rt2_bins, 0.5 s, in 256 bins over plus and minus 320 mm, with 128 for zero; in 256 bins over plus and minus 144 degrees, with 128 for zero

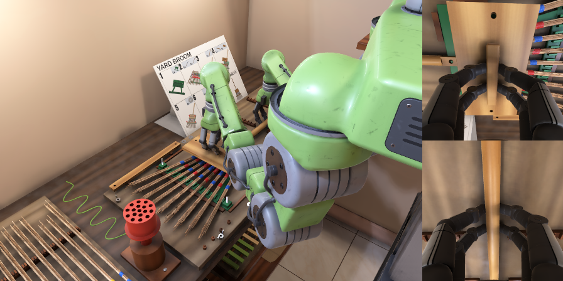R 487 -400 35, 1 -1 -100, -100 0 -1, 16, tips 18 -15 146, 18 16 146, -18 16 146, -18 -16 146. L 497 -91 93, 0 1 -100, 0 100 1, 12, tips 18 13 146, 18 -14 146, -18 -14 146, -18 13 146. Base. Camera -34 554 748, 52 -61 -60, -77 -64 -2

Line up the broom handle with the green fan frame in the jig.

0 128 128 128 128 128 128 253 128 128 128 128 128 128 128 128 128 128 128 128 124 114 128 128 128 128 254 128 128 128 128 128 128 128 128 128 128 128 128 128 128 128
